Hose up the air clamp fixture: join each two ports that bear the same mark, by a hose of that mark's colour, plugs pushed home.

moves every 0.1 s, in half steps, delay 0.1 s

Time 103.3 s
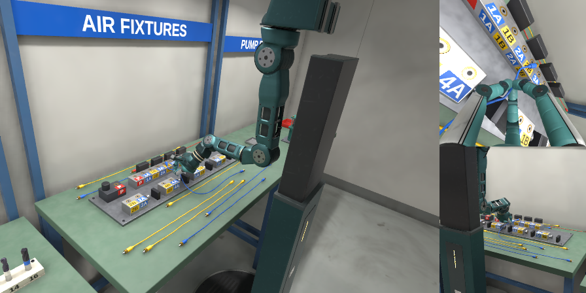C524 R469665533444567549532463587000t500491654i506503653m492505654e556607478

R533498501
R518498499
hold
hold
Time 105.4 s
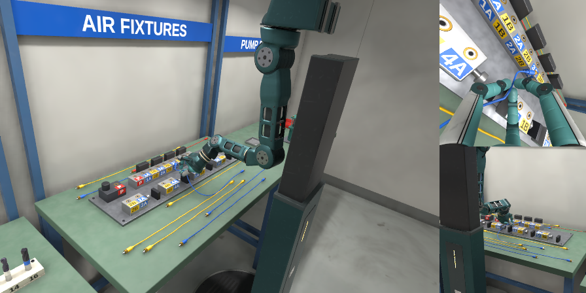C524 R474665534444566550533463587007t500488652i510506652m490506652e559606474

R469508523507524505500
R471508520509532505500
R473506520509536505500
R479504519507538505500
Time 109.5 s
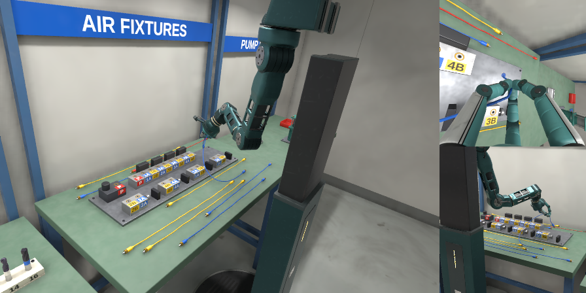C524 R499645599482571568575464556000t500492654i505503653m492504654e542605505

R516556528504504499500
R506562501508502501500
R500562484510500503500
R498560470508500503500
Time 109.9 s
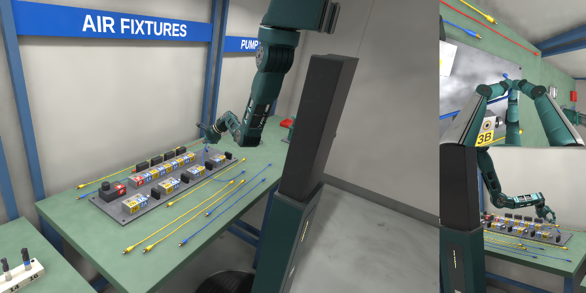C524 R502656604483568571576463553000t500492654i505503653m492504654e542604509

R499556466508500503500
R500542472506500501500
R501530480
R501516490
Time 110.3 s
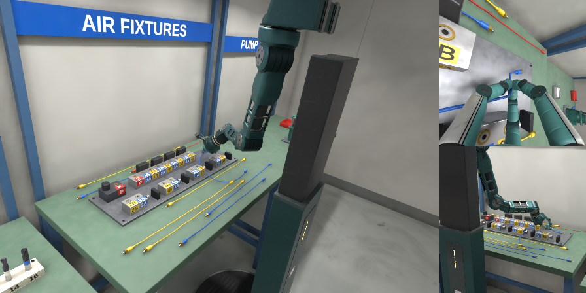C524 R502666598482564575577461551000t500492654i505503653m492504654e543605503

hold
hold
hold
hold
R500502500t500510495i492495494m511494493
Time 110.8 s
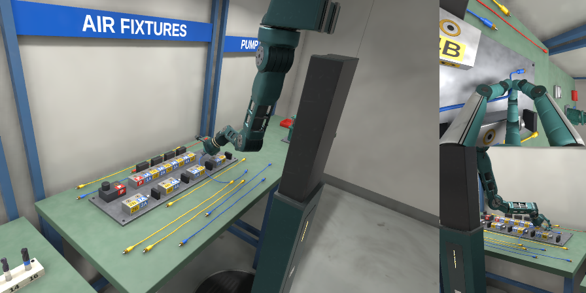C524 R502668597482564575577461551000t500492654i505503653m492504654e543605502

Rt500502497i500500497m503498496
Rt500491498i509505499m493504498
Rt500487499i514508500m489506499
Rt500487500m489506500
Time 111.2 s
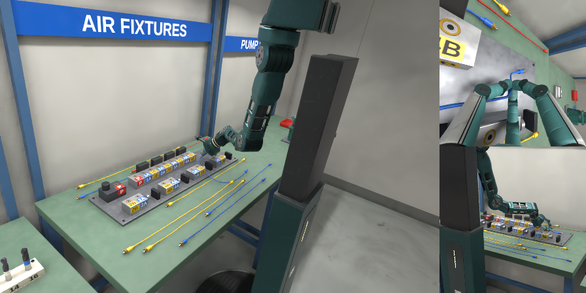C524 R502668597482564575577461551002t500490653i506504652m491505653e543605502

R500502500t500493500m490506500
Rt500498500m491505501
Rm491505501
Rm491505502
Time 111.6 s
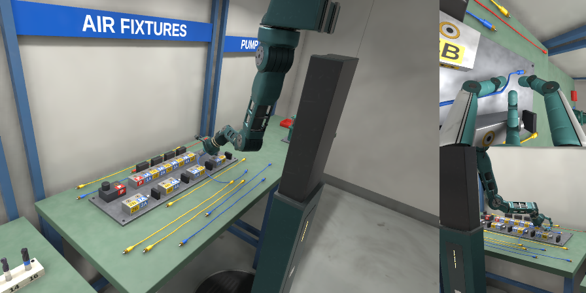C524 R502668598482564575577461551024t500478652i518510653m485509650e543605503

R502506502500504500500
R500508514502518502500m491505503
R496512527502534502500
R493514533504540501500m493504503
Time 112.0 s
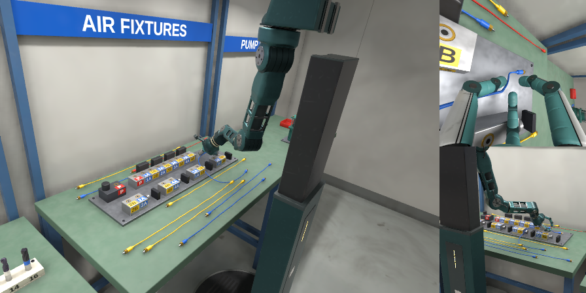C524 R502667599487563576579460547027t500478653i519511653m481511651e542605503

R489512536504542501500
R489510538506542501500m498501501
R489506534506536501500m501499500
R493500519504520501500m505497499
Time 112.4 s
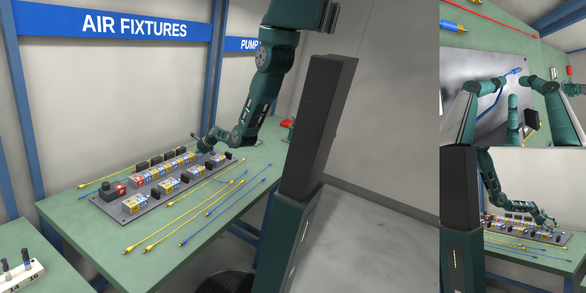C524 R501670607510561578589459521031t500478653i519511653m475514654e537603510

Rm506497499
Rm505497499
R500498500500500502500
hold
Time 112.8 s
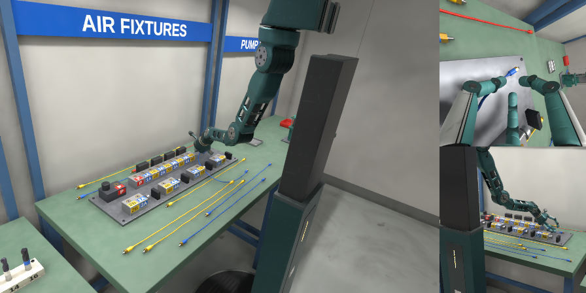C524 R500670609517560578591459512027t500478653i519511653m480511653e534602512

hold
hold
hold
hold
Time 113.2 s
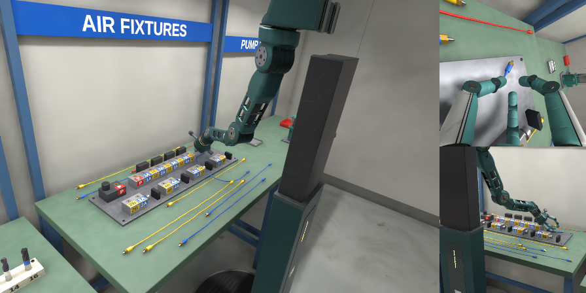C524 R500670610516560578591460512026t500478653i519511653m481511653e534602512

hold
hold
R503474495502498500500
R508444489502496500500
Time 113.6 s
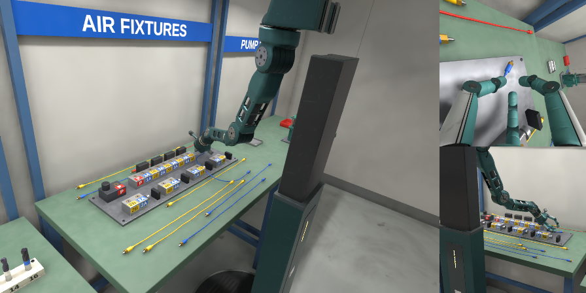C524 R500670609516560578591460512026t500478653i519511653m481511653e534602512

R522418472504494501500
R536404456504490501500
R548400438504488499500
R554402427504486497500
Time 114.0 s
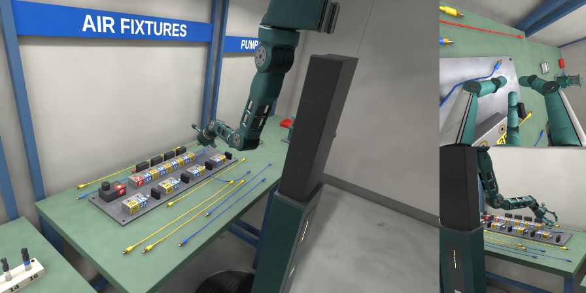C524 R504654604512558580591460515026t500478653i519511653m481511653e540606501

R552418428504486497500
R545434435504488497500
R533452451502492498500
R523468466502496498500
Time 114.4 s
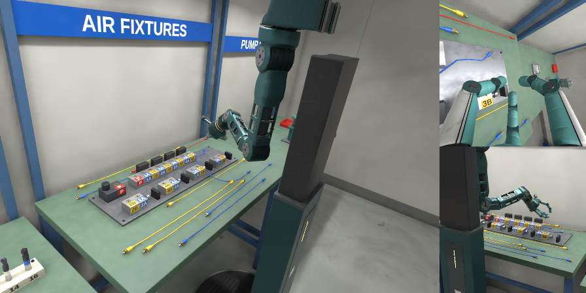C524 R514637590504556582588459523026t500478653i519511653m481511653e548607485

R514484482
hold
R500500500500500500500
hold
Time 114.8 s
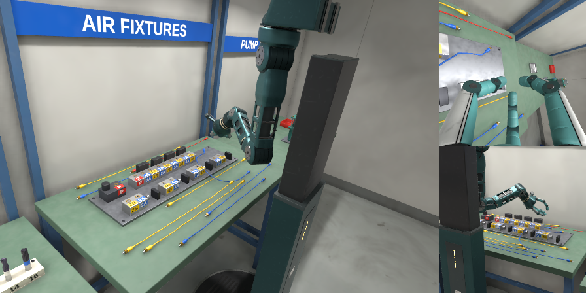C524 R517632585503556583587458525026t500478653i519511653m481511653e550607480

hold
B509500500
B523500500
B537500500
B541500500
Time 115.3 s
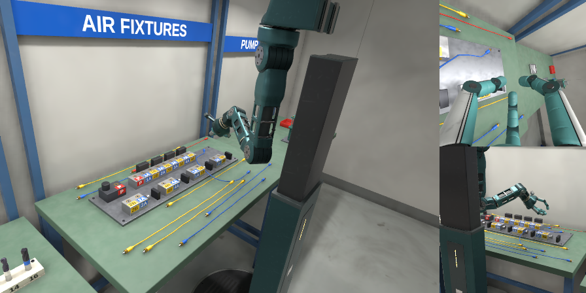C524 R515631587503555583588459525026t500478653i519511653m481511653e546607483

B534500500
B517500500
R509494493
hold
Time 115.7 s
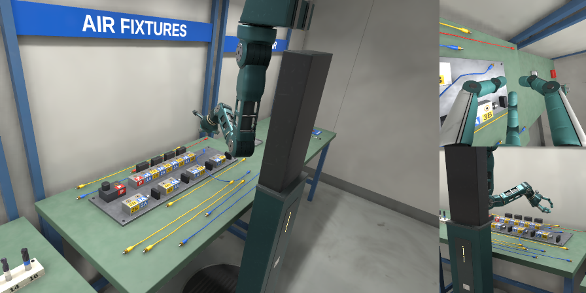C524 R501633597504556583587458525026t500478653i519511653m481511653e535607491

hold
hold
hold
hold
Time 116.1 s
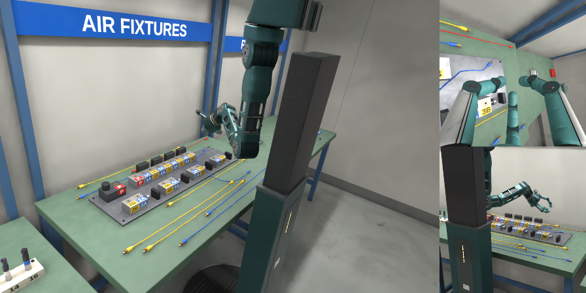C524 R505631594503555583588459525026t500478653i519511653m481511653e536607490

hold
hold
hold
hold
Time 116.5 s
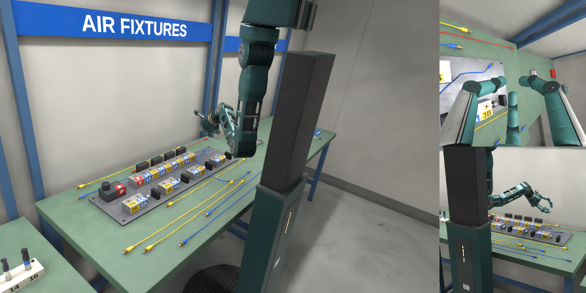C524 R504632596503556583587458525026t500478653i519511653m481511653e536607490

R494510513
R488526526
R485560539
R483592547
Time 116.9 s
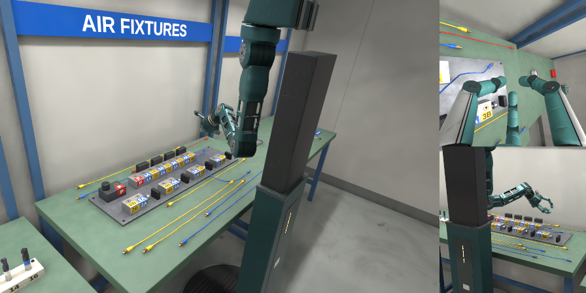C524 R503634598503556583587458525026t500478653i519511653m481511653e535607492

R483610551
R483614551
R488602542
R492586531
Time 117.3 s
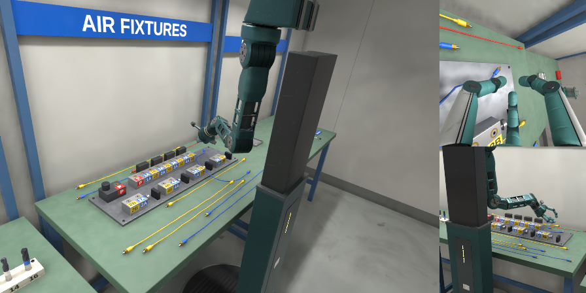C524 R499655608503556583587458524026t500478653i519511653m481511653e532607502

R497560521
R500538512
R501520504
R500508502
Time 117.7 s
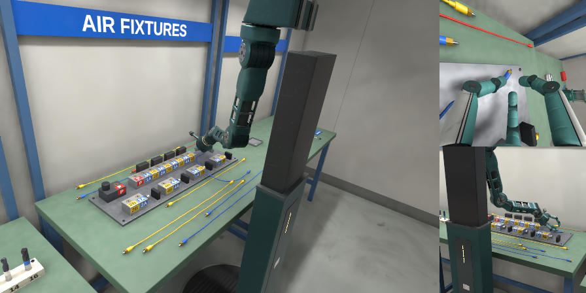C524 R498669613503556583587458524026t500478653i519511653m481511653e530606510

hold
hold
hold
R498512516500488500500
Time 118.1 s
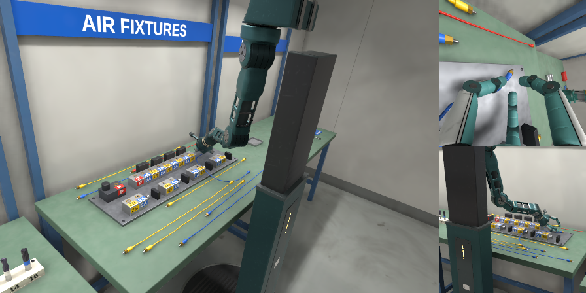C524 R498670613503556583587458525026t500478653i519511653m481511653e530606511

R497520533500480502500
R498522539500484502500
R498522529
R498516516
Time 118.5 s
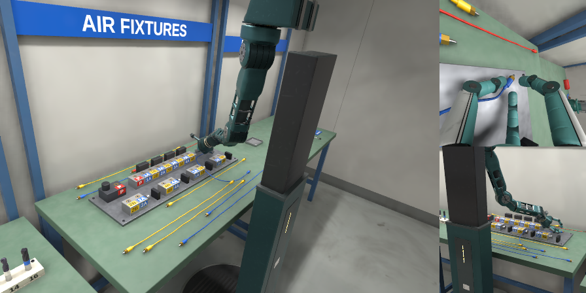C524 R498673618495555583585459533026t500478653i519511653m481511653e529604519

R499508506t500503500i497498500m503498500
R500506500t500504500i495497500m505497500
Rt500504500
R502506498t500504501i495497500m504497500
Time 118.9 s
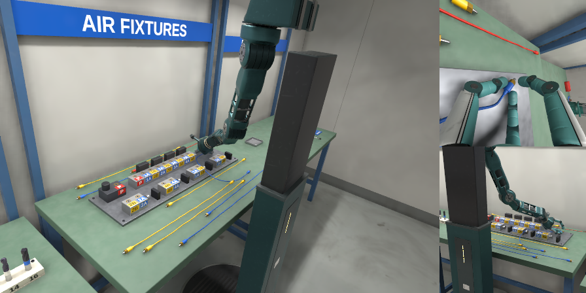C524 R497675621494555583585459533021t500481652i517510653m484509653e528602523

Rt500501500i497499499m502499499
R500504498t500503498i494496496m506496496
Rt500507496i490494494m511494494
R500504498t500508496i490494494m512493493
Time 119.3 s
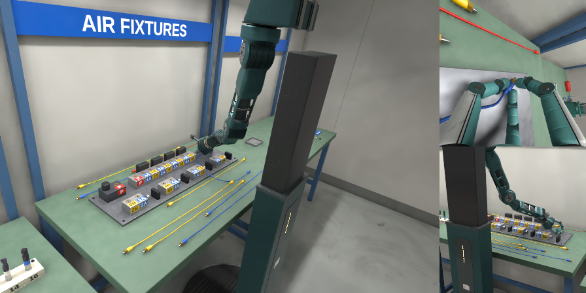C524 R497676621495555583585459533012t500485652i512507652m487507652e528602523

Rm511494494
R502500498
R500496498i498499499
R500484500
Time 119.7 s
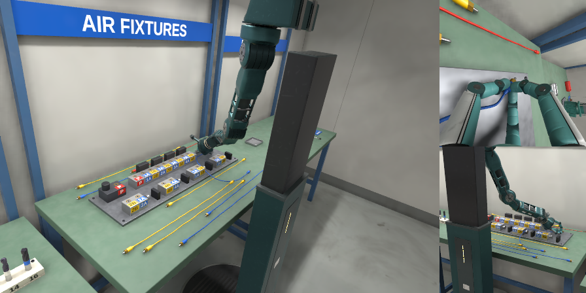C524 R497676620495555583585459533004t500486651i503502647m489507651e528602523

R500470502t500505498i502501502m507496497
R500462502t500502499i505503503m503498498
R500464500m503498499
R500470500
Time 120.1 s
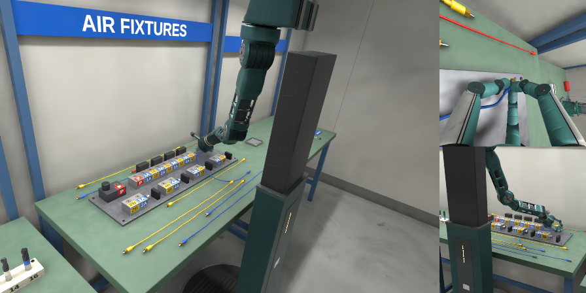C524 R497671620495556583585459533006t500485651i505503648m488507652e529603520

R500480500
R500490500
hold
hold
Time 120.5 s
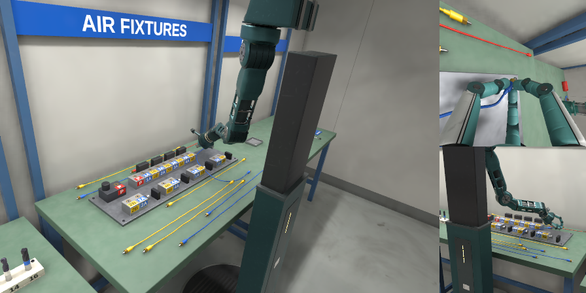C524 R497666620495556583585459533009t500485652i508505650m488507652e529604518

hold
R508480501494498499500
R519462503488498500500
R541452504475498498500t500504499i499499500m505497498
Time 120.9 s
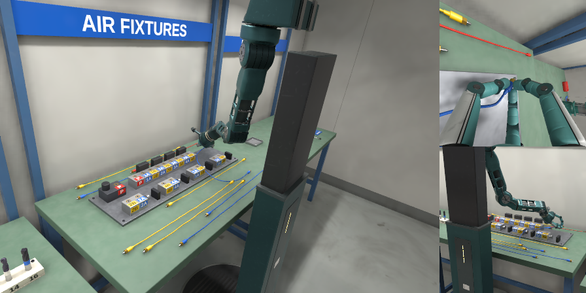C524 R498664620494558581584459535009t500485651i508505650m488507652e530604518

R563454499463496495500t500503499i499500500m504497498
R588462493446496492500t500504499m505497498
R603474487436496489500t500505498i498499499m506496497
R606492480433496488500t500506497i497498498m507495496
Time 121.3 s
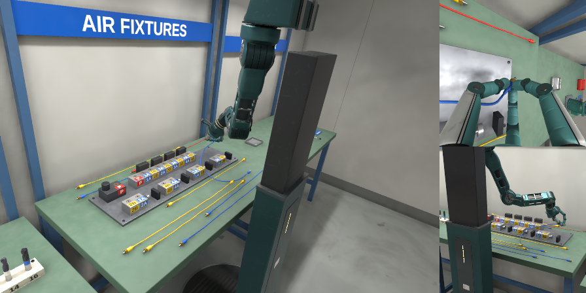C524 R513656619495579561582468548008t500485652i507504650m488507652e532602524

R594512476440496489500t500507497i496498498m508494496
R562534479458498492500t500508496i496498497m509494494
R530548485477498495500t500508496i496498498m510493494
R508546489t500507497i499499499m508494495
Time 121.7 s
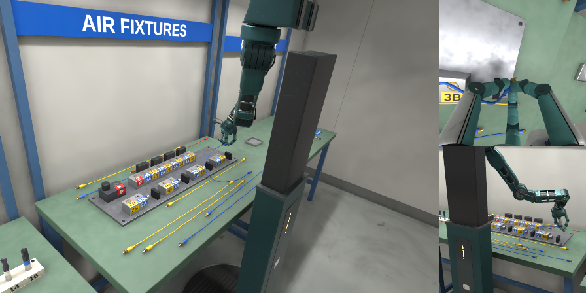C524 R529661614500596529579482559004t500486652i503502647m489507652e538594542

R501530494i499499500m509494495
R499516494i500500501m508494496
R500506498t500504498i504502502m504497498
R500502500t500503498i505503502m503497498
